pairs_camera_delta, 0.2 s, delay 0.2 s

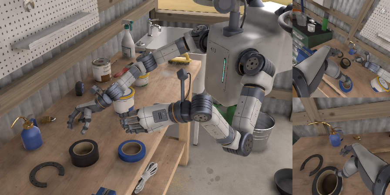R -286 127 1217, -36 93 -8, -81 -26 53, 56, tips 15 12 124, 24 82 125, 6 83 125, -10 40 66, -21 39 60. L -21 49 939, -38 6 93, 90 -22 38, 96, tips 15 12 123, 21 -106 124, 4 -106 125, -13 -107 122, -28 -104 102. Camera 817, -4 -86 -51

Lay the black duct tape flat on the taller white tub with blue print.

R: position x=+4 y=+4 z=-6 rotation rx=+0.0 ry=+0.7 rz=+0.3 grip=+1 thumb thumb_x=+0 thumb_y=+0 thumb_z=+0 index index_x=+0 index_y=+0 index_z=+0 middle middle_x=+0 middle_y=+0 middle_z=+0 ring ring_x=+0 ring_y=+0 ring_z=+0 little little_x=+1 little_y=+0 little_z=-1 | L: position x=+0 y=+0 z=+0
